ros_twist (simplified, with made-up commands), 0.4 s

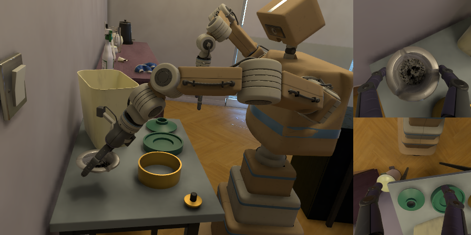R 341 -60 141, 0 0 -100, 0 100 0, 126, tips 0 -74 146, 0 74 147. L 638 378 89, 54 -14 -83, -25 -97 0, 110, tips 0 65 147, 0 -62 147. Base. Camera 459 1015 503, -3 -92 -38, -99 -1 10

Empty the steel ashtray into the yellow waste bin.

right_twist: {linear: {x: 0.000, y: 0.000, z: 0.000}, angular: {x: 0.00, y: 0.00, z: 0.00}}
right_gripper: {position: 0.126}
right_thumb: {thumb_x: 0.000, thumb_y: 0.000, thumb_z: 0.000}
right_index: {index_x: 0.000, index_y: 0.000, index_z: 0.000}
left_twist: {linear: {x: -0.035, y: -0.106, z: 0.216}, angular: {x: -0.03, y: -0.01, z: -0.11}}
left_gripper: {position: 0.096}
left_thumb: {thumb_x: 0.000, thumb_y: 0.000, thumb_z: 0.000}
left_index: {index_x: 0.000, index_y: 0.000, index_z: 0.000}
cmd_vel: {linear: {x: 0.000, y: 0.000}, angular: {z: 0.000}}
